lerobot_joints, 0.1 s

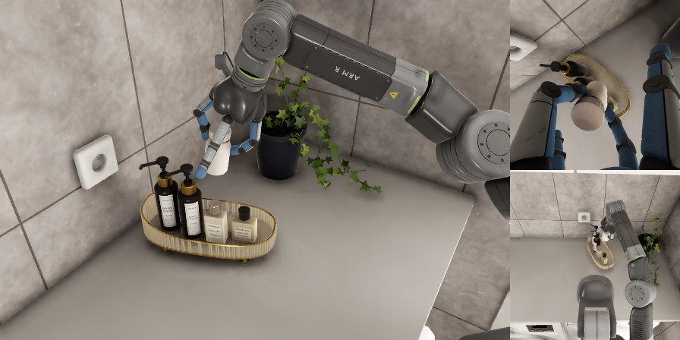R joints -35 50 60 32 129 -87 2, 451 544 245, 26 31 -92, -42 -82 -39, 39, tips 0 -28 146, 102 0 140, 0 27 146, -102 0 140. Camera -276 625 686, 80 -16 -57, -20 -98 0
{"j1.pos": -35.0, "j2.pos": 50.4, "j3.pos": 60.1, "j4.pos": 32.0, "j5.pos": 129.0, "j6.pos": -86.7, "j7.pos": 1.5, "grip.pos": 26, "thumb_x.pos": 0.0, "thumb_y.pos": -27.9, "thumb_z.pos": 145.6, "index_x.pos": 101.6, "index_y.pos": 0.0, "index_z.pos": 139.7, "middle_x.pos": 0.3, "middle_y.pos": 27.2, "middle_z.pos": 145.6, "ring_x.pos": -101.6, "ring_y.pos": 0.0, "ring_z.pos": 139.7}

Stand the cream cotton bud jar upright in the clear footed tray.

{"j1.pos": -37.1, "j2.pos": 55.4, "j3.pos": 59.2, "j4.pos": 28.4, "j5.pos": 128.4, "j6.pos": -89.8, "j7.pos": -2.7, "grip.pos": 16, "thumb_x.pos": 0.0, "thumb_y.pos": -12.7, "thumb_z.pos": 138.6, "index_x.pos": 102.1, "index_y.pos": 0.0, "index_z.pos": 139.3, "middle_x.pos": 0.0, "middle_y.pos": 4.9, "middle_z.pos": 134.8, "ring_x.pos": -102.1, "ring_y.pos": 0.0, "ring_z.pos": 139.3}
